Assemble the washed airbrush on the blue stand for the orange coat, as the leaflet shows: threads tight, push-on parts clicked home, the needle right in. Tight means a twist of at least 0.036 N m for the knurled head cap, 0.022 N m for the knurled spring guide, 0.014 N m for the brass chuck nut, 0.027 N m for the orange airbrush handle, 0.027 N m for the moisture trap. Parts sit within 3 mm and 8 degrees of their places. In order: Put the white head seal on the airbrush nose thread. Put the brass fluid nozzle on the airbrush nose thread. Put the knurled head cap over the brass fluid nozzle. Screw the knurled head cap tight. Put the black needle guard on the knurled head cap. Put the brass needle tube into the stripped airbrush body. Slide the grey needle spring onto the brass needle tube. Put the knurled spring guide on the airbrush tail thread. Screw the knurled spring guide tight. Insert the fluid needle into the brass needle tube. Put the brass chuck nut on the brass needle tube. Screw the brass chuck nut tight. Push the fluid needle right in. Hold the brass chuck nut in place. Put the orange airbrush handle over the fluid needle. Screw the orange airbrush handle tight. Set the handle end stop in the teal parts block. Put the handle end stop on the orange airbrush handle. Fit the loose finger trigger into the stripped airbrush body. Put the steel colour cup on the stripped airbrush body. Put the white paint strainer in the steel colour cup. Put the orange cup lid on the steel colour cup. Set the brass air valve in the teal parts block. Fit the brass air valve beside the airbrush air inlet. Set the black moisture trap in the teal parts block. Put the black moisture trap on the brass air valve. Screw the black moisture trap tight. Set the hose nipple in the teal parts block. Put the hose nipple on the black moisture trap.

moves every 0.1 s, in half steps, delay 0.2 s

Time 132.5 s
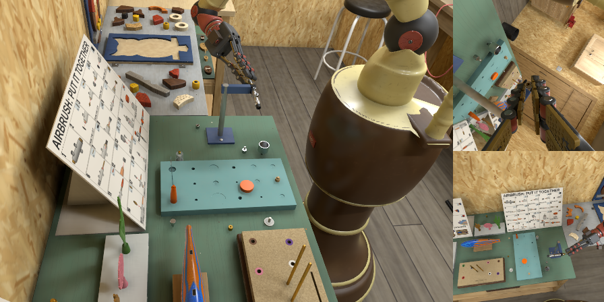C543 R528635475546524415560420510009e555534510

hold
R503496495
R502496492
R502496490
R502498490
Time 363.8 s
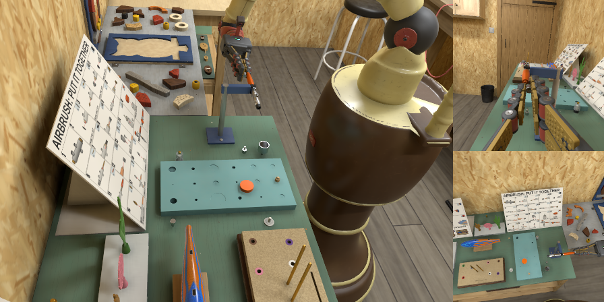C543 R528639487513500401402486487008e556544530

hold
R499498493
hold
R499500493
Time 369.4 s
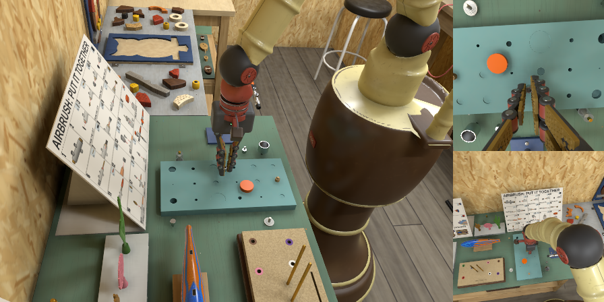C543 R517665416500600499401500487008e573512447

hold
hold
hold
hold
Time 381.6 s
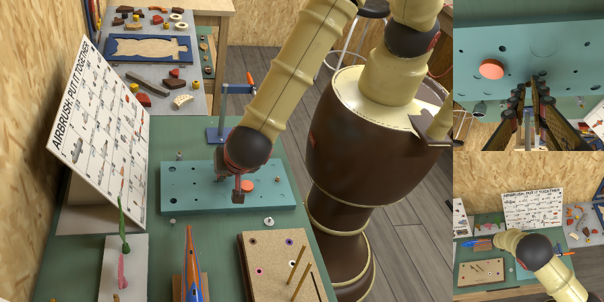C543 R517667412493581559401500487010e571530419

R503496499521500503500
hold
hold
hold
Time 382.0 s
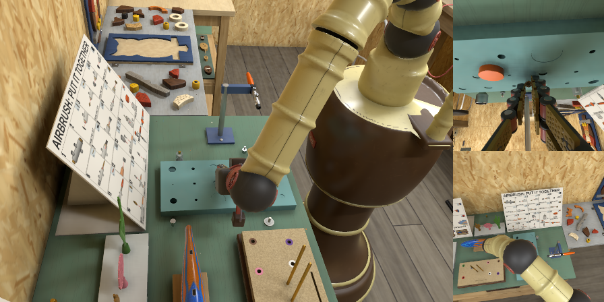C543 R517667411490565575401500487010e570541410

hold
hold
hold
R503500504
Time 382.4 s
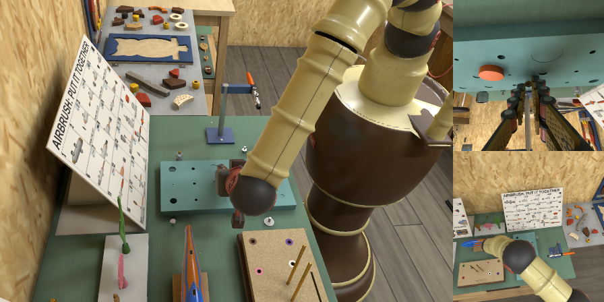C543 R517667411490564576401500487010e570541409

R503500504
R503500504
R501496503
hold
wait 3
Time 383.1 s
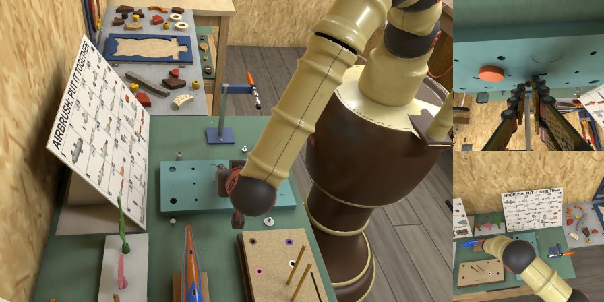C543 R517667411490564576401500487010e570542409

hold
R504496502500500500510
hold
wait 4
R501498503
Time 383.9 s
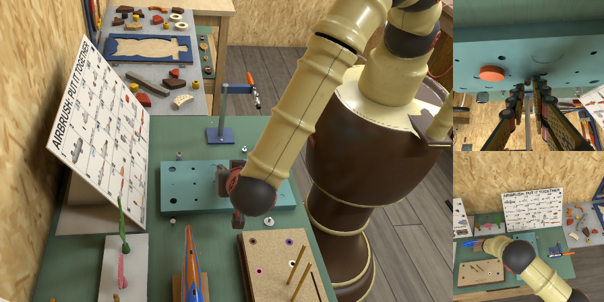C543 R517667411491564576401500487017e570542409

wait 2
R501494503491500500500
R500492504481500498500
R502492505470500497500
R503492508462500496500
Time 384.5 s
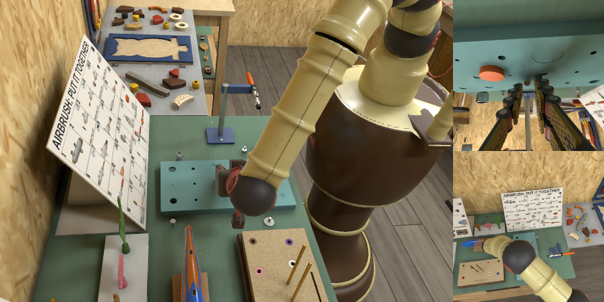C543 R517667411491565575401500487020e570541410

R502490510452500495500
R502488510443500493500
R503488512440500492500
R503488512440500492500
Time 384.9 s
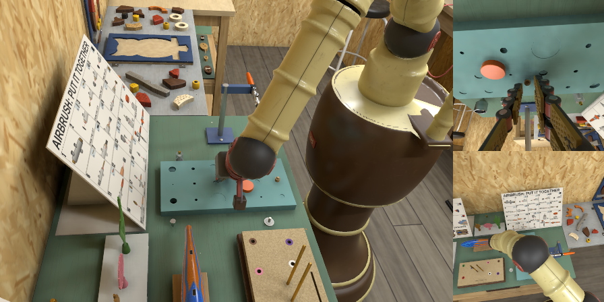C543 R517666412492582556401500487020e572528420

R501492512446502492500
R499492511454502494500
R498494508465500495500
R498494508473500496500
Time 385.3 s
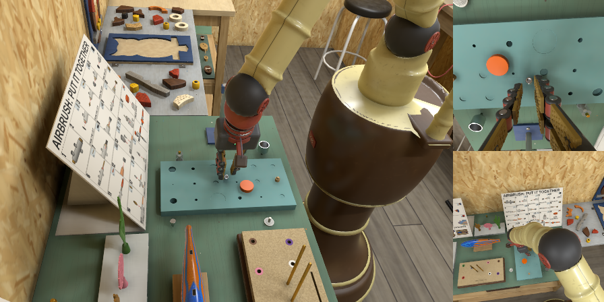C543 R517665414497598520401500487020e574515438

R502496505484500497500
hold
hold
hold
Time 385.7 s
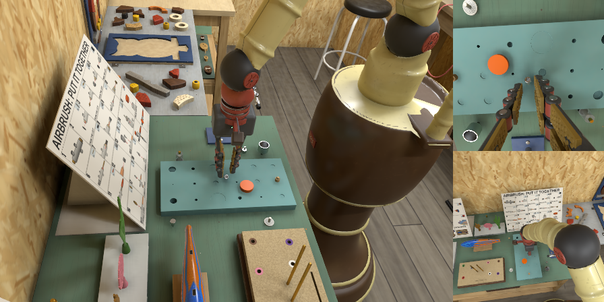C543 R517664416500600501401500487020e573512447

hold
R485496508
R471496515
R474502514
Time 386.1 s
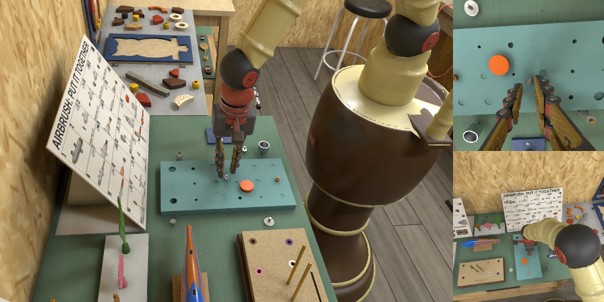C543 R517664416500600500401500487020e573512447

R492508507
R503506499501500503500
R505500494
R504498491
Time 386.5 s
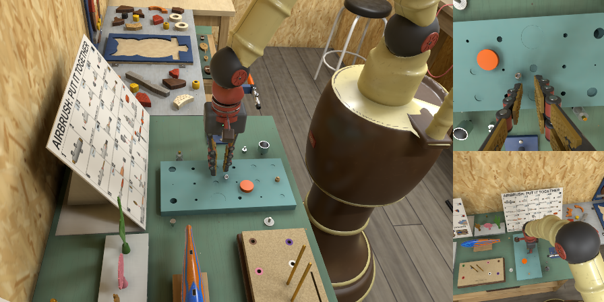C543 R512665418501600500401501487020e570514447

R503498493
R502498492
R501496494
R502496496
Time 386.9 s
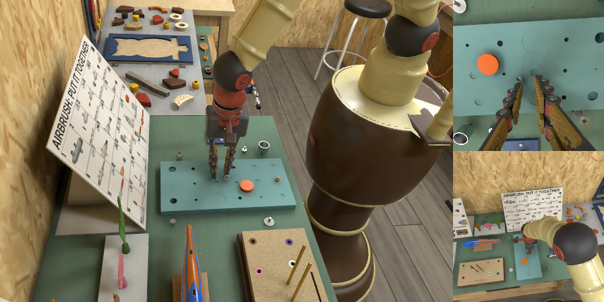C543 R513666416500600501401500487020e571514446

hold
R503490504
R505484504
R517484506
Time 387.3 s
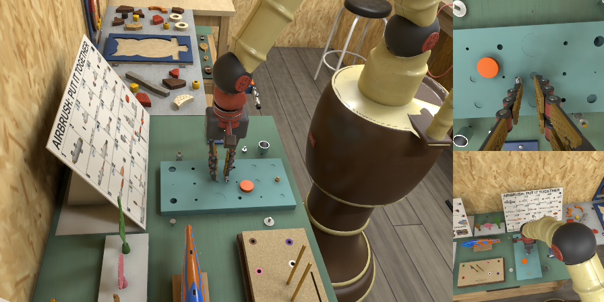C543 R513666414500600501401500487020e571514445

R528492506
R524496505
hold
hold
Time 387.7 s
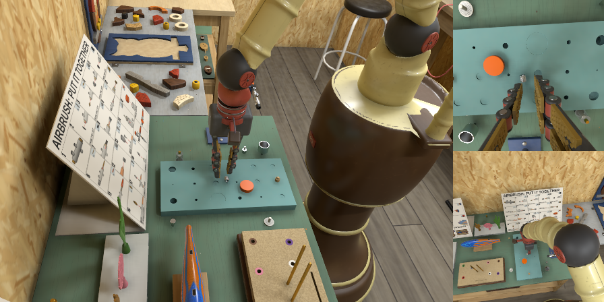C543 R516664415500600500401500487020e573512446

R501498503
hold
hold
hold
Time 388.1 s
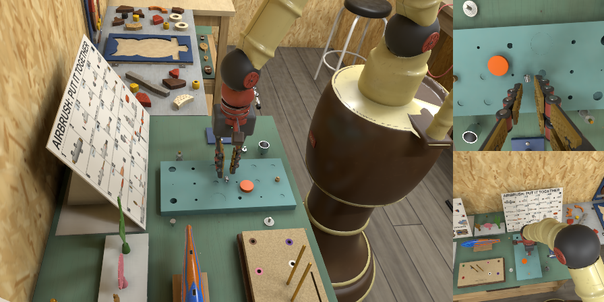C543 R517664415500600501401500487020e574512446

R504496502
hold
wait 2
R501504498498486499500
R500512496498474499500
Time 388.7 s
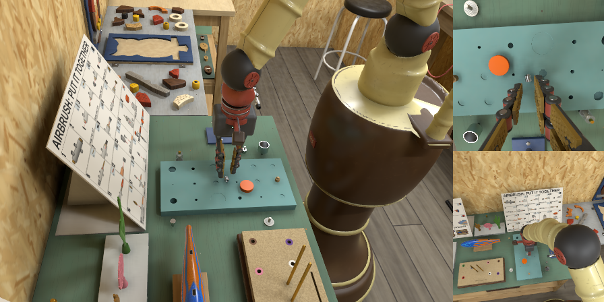C543 R517664415500600501401500487020e574512446

R499520497500478500500
R500518500
R504510502
R503500504
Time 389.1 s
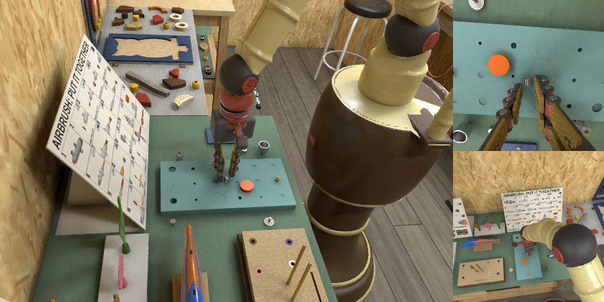C543 R517668414500600500403500474020e572514445

hold
hold
hold
hold
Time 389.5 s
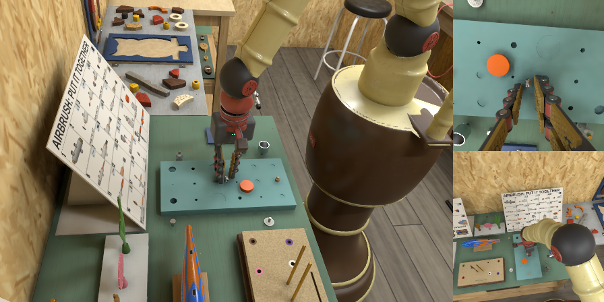C543 R517669415500600500403500474020e571514445

hold
R500496500
hold
hold
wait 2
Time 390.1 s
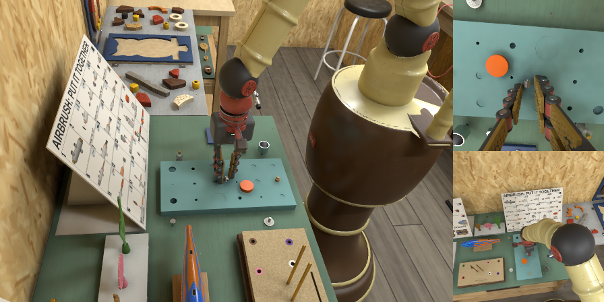C543 R517669414500600500403500474020e571515445

R503498504
R504500502
R504500502
R502500501
R501500503
R503500504
R501496503
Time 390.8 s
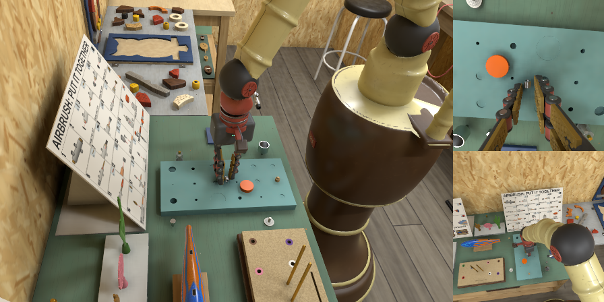C543 R517669414500600500403500474020e571515445

hold
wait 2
R504496502
hold
hold
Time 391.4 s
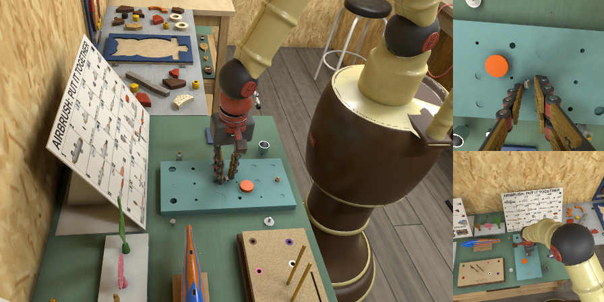C543 R517669414500600500403500475020e571515445

R501500503
R501500503498500499487
hold
R501500503500500500500
hold
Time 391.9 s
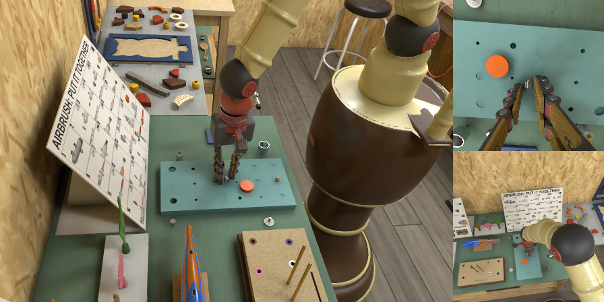C543 R517669414500600500403500474020e571515445

hold
hold
hold
R504498502
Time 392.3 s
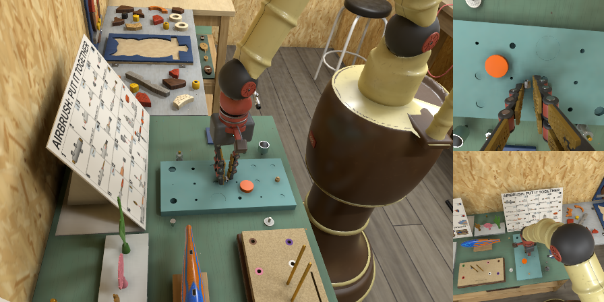C543 R516669414500600500403500474011e571515445

hold
hold
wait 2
R503476504
R505452509
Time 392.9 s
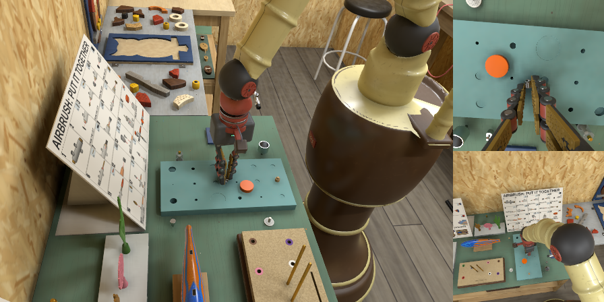C543 R517670414500600500403500474010e571515445

R507424523
R512412541500502500500
R515404558
R514404569501502498500
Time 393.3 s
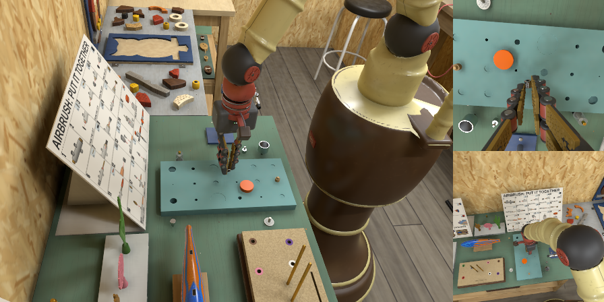C543 R518660417500600500403499474010e575510448

R515406577501502498500
R513410581501504498500
R515416586
R514420593503502499500
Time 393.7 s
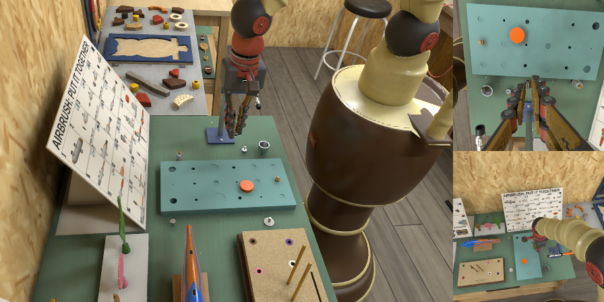C543 R520641431500600499403499476010e588499460

R513430599503504499500
R513440605
R512454612503504499500
R512468616503504499500
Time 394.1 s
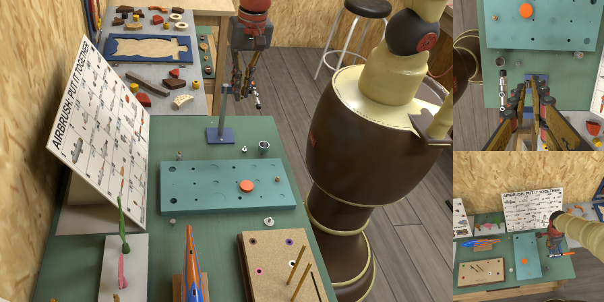C543 R523626449500600499402499479010e601491471

R513486619503504499500
R513504619503506499500
R513524614503506499500
R515538604503506499500
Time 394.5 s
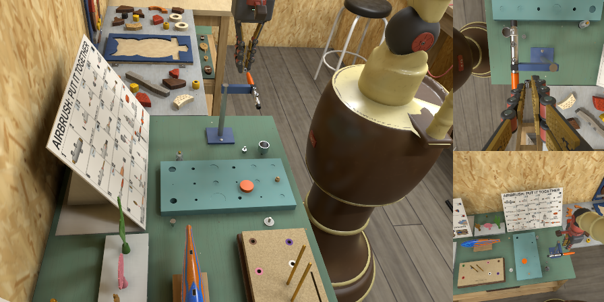C543 R525621472500600498402500481010e608489478

R517548583504504500500
R519550558504504500500
R517536517502504501500
R512518484
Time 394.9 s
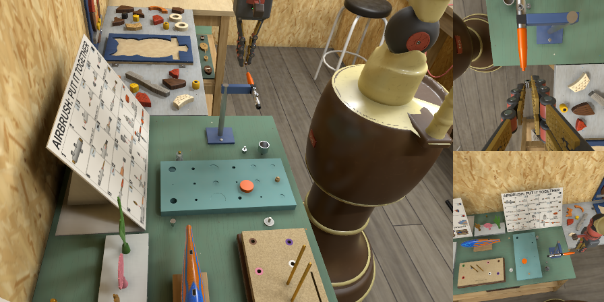C543 R528629491500600499401500485010e606490483

R507504477502502501500
hold
hold
hold
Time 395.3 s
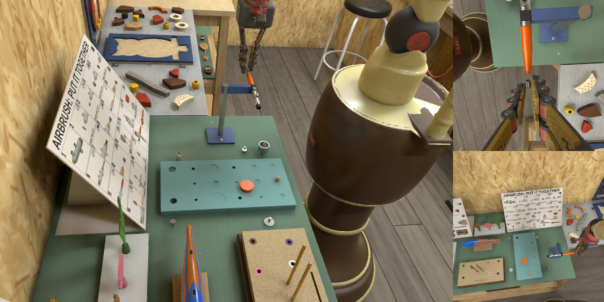C543 R529633489500600500401500487010e604491483

hold
hold
R503496499
R504496497502502501500
R503496495
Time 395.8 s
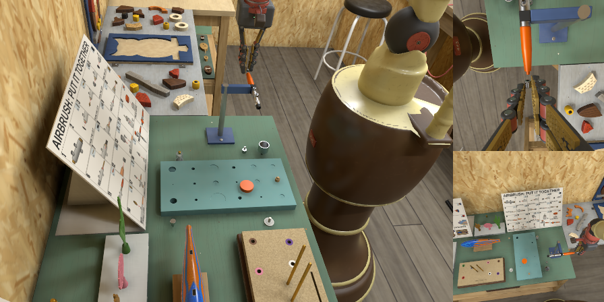C543 R529633489500600500401500487010e604491483

R503496493
R502496492
R503498495
R502498496
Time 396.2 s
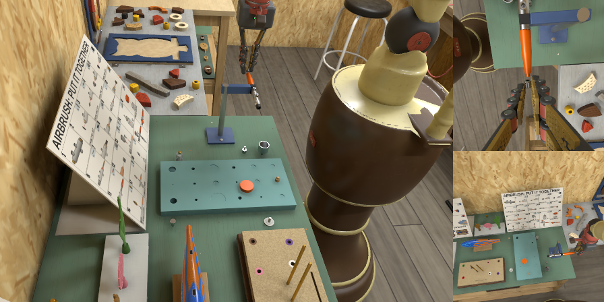C543 R529633488500600501401500488010e605491482

R504498497
R504496497
R504496497
hold
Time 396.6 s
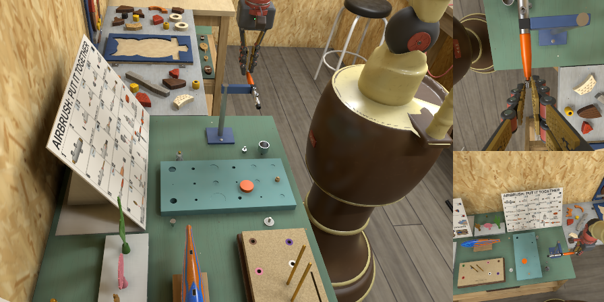C543 R529633487500600501401500488010e605491482

R504496495
R503496499
hold
hold
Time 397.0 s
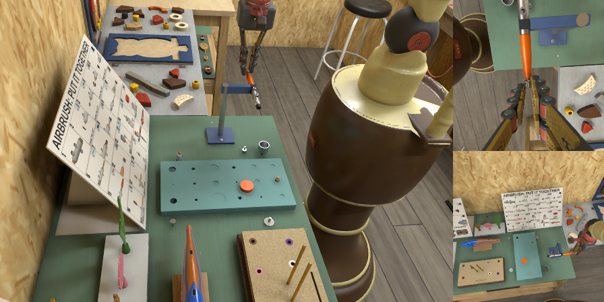C543 R530633487500600501401500488010e605491482

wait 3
R504496502
R503496504
R503498504498506499500
R503500504500512500500
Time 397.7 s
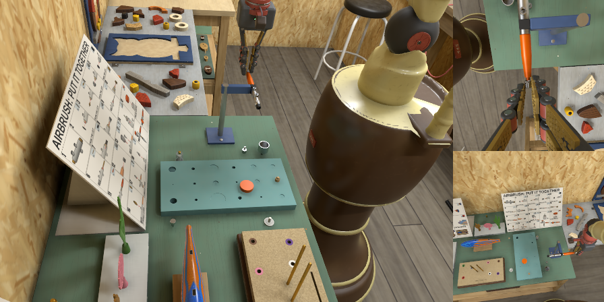C543 R530633487500600501401500488010e605491482

R502500501500510500500
R502498501
hold
hold
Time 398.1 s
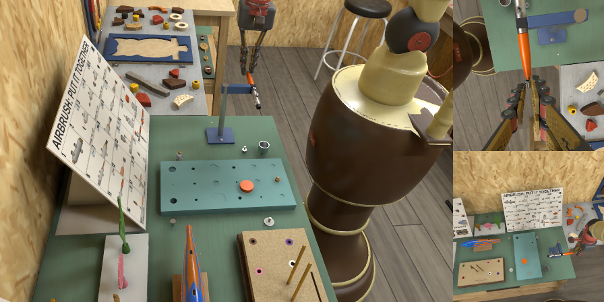C543 R530634487500600500400500494010e604491482

hold
R503498499
R504498497
R504498497
R502496496
R503496495
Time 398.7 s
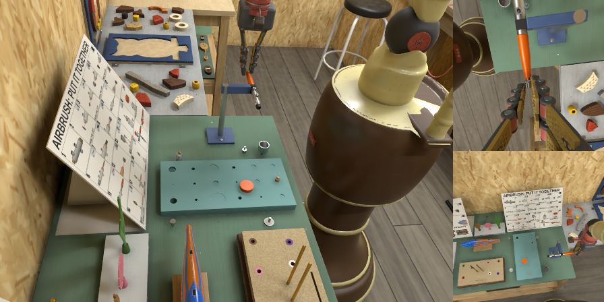C543 R530634487500600500400500494010e604491482

R502498501
hold
R502496501
hold
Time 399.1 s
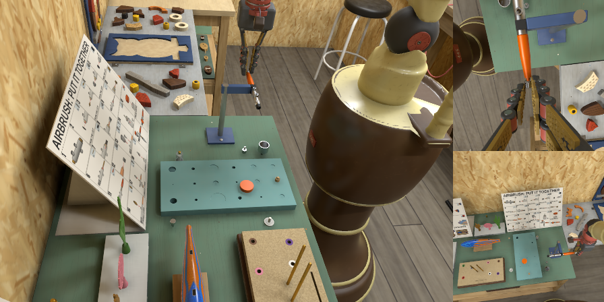C543 R530634487500600501400500494010e605491482

hold
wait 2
R501496503
R501494503
R501492503
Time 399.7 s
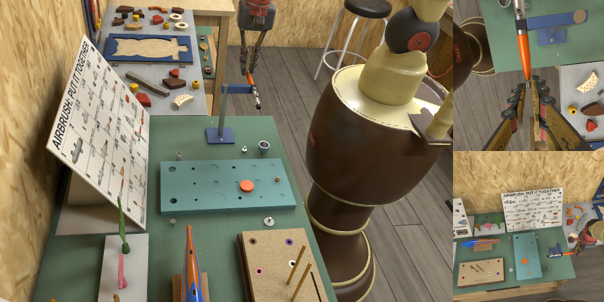C543 R530633487500600500400500494010e605491482

hold
hold
hold
hold
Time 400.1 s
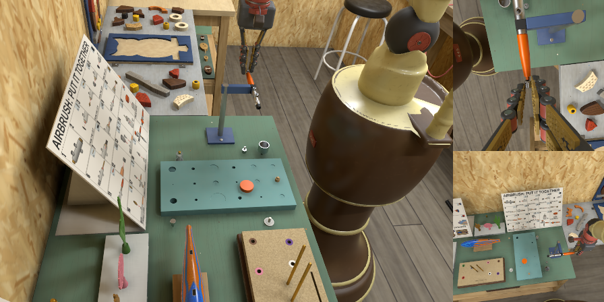C543 R530633487500600500400500494010e605491482

hold
R503498499
R504498497
R504498497
R504496497
R503496495
hold
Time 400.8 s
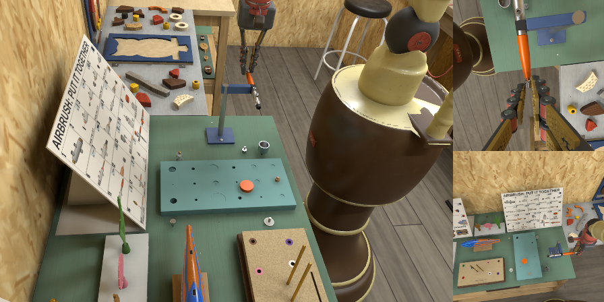C543 R530633487500600501400500494010e605491482

R502496501
hold
hold
R503498499
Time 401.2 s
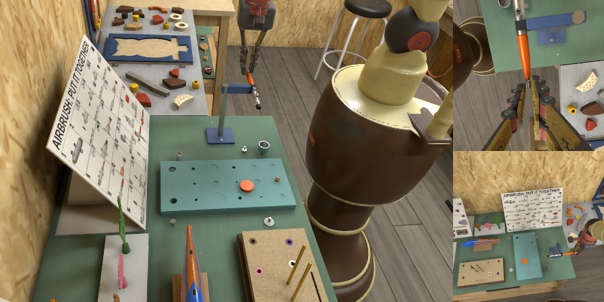C543 R530633487500600501400500494010e605491482

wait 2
R502498501
R503498504
R503502504
R501504503
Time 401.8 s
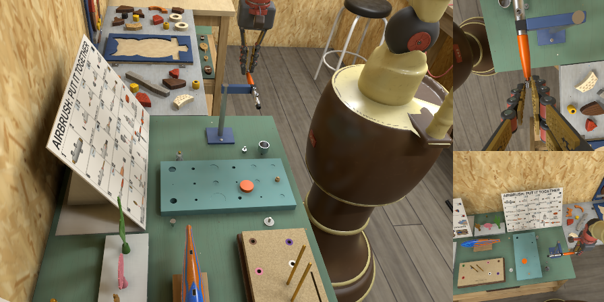C543 R530633487500600500400500494010e605491482

hold
R502498501
hold
hold
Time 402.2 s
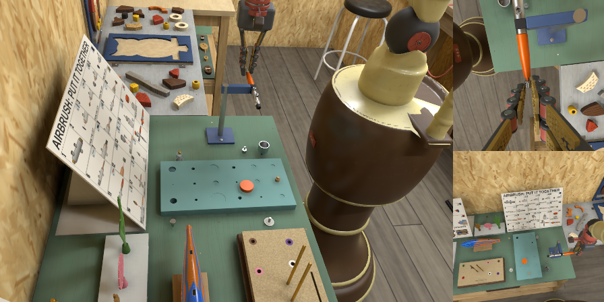C543 R530634487500600500400500494010e604491482

hold
R502498501
R503498499
hold
R502498496
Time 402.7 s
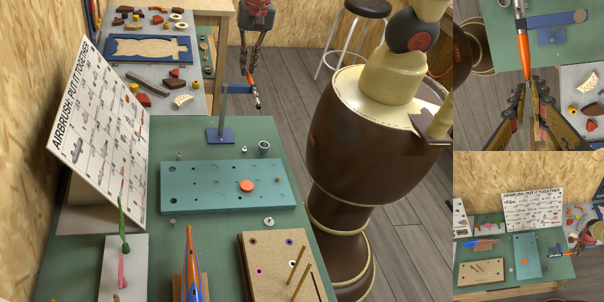C543 R530634487500600500400500494010e604491482

hold
R502498501
hold
hold
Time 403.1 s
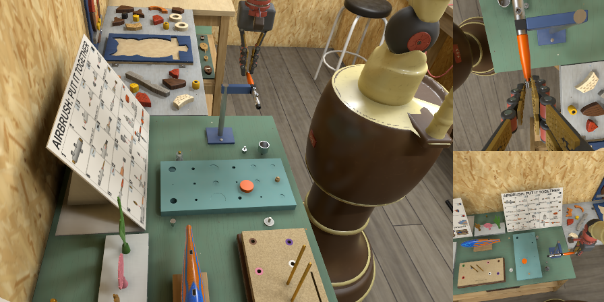C543 R530634487500600501400500494010e604491482

R502496501
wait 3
R503496504
R503492504
R503488504
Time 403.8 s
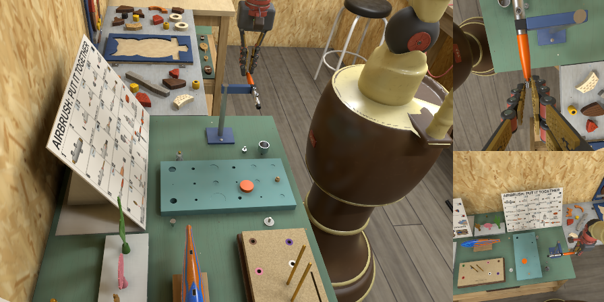C543 R530634487500600500400500494010e604491482

R501488503
hold
hold
hold
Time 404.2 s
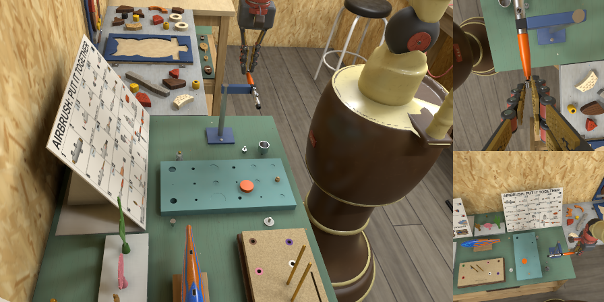C543 R530633487500600500400500494010e605491482

hold
hold
R503498499
R504498497
hold
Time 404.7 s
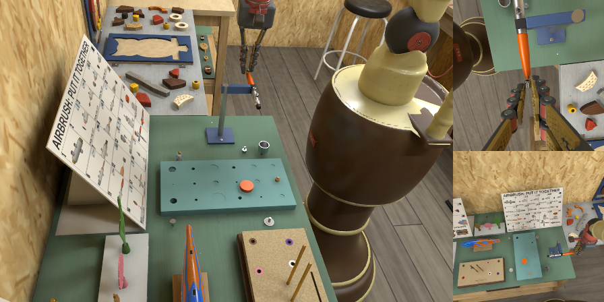C543 R530632487500600500400500494010e605491482

R504496497
R502496496
R502498501
R502496501
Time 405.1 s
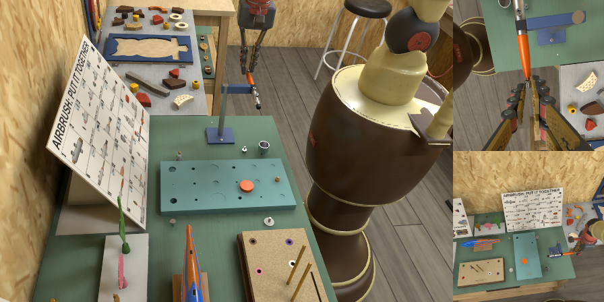C543 R530633487500600501400500494010e605491482

hold
R502496501
hold
hold
R502496501506496501500
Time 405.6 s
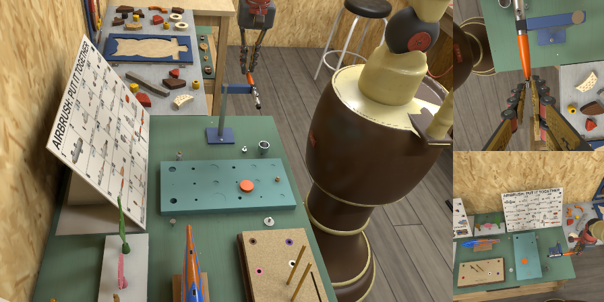C543 R530632487500600500400500494010e605491482

R501496503514492502500
R500498500519490502500
R501498498519490502500
R501496498513494501500
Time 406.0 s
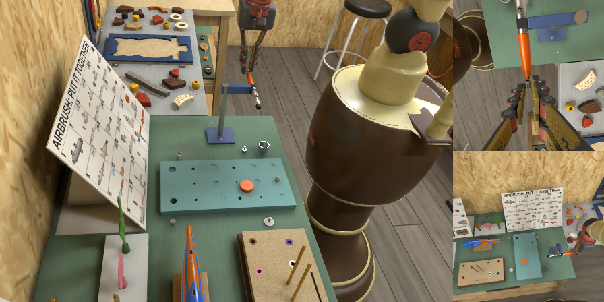C543 R530632487499600507400500490010e606491481

R502496501
hold
hold
hold
